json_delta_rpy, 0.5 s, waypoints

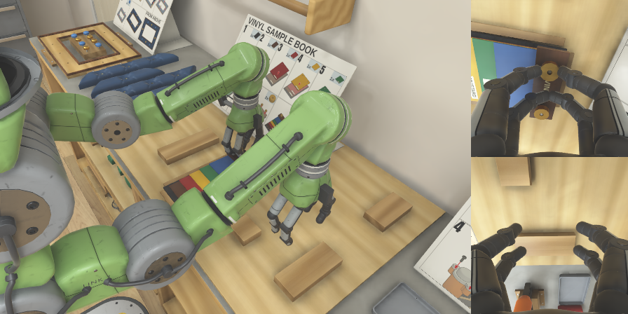R 493 -231 884, 0 0 -100, 100 2 0, 71, tips 18 -43 147, 18 43 147, -18 43 146, -18 -43 146. L 566 46 839, 0 0 -100, 99 14 0, 17, tips 18 17 146, 18 -17 146, -18 -5 142, -18 5 142. Base. Camera 120 -510 1447, 45 60 -66, 81 -59 2

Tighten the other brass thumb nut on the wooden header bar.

{"right": {"position": {"x": 0.1, "y": 0.0, "z": 0.0}, "thumb": {"thumb_x": 0.0, "thumb_y": 0.0, "thumb_z": 0.1}, "index": {"index_x": 0.0, "index_y": 0.5, "index_z": 0.3}, "middle": {"middle_x": 0.0, "middle_y": 0.1, "middle_z": -0.1}, "ring": {"ring_x": 0.0, "ring_y": -0.1, "ring_z": -0.1}}, "left": {"position": {"x": -17.0, "y": 7.5, "z": -0.8}, "rotation": {"roll": -0.5, "pitch": 0.0, "yaw": -61.9}, "grip": 0.02, "thumb": {"thumb_x": 0.0, "thumb_y": -23.0, "thumb_z": -11.0}, "index": {"index_x": 0.0, "index_y": 33.1, "index_z": -17.1}, "middle": {"middle_x": 0.0, "middle_y": 19.1, "middle_z": -11.0}, "ring": {"ring_x": 0.0, "ring_y": -19.0, "ring_z": -11.0}}}
